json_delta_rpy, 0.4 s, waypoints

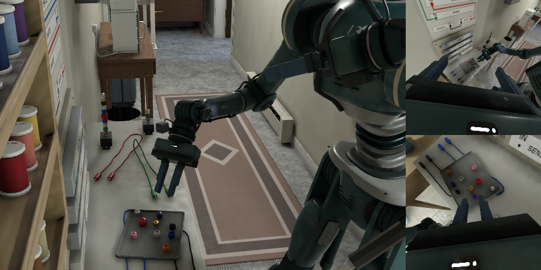R 463 -144 69, 45 51 -74, 75 -66 0, 25. L 338 227 485, 46 -77 -43, -88 -48 -9, 110. Base. Camera 701 879 719, -28 -86 -43, -95 30 2

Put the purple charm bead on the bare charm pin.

{"right": {"position": {"x": 19.3, "y": 19.9, "z": -28.4}, "rotation": {"roll": 0.3, "pitch": 0.0, "yaw": 0.0}}, "left": {"position": {"x": 0.0, "y": -0.1, "z": 0.0}}, "base": {"forward": -0.1, "left": 0.2, "turn_left": 0.0}}
